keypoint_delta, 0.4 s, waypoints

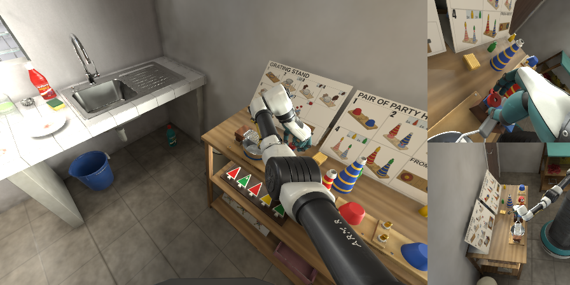R 313 521 513, 1 100 1, 91 0 -41, 34, tips 15 22 124, 24 71 126, 6 71 126, -9 41 62, -21 39 56. Base. Head -1 43. Camera 657, 0 70 71, 100 0 0

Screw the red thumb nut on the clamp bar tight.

R500501500499499489498500513t500500500i500501500m501500500r499500503l500500502 B500500500
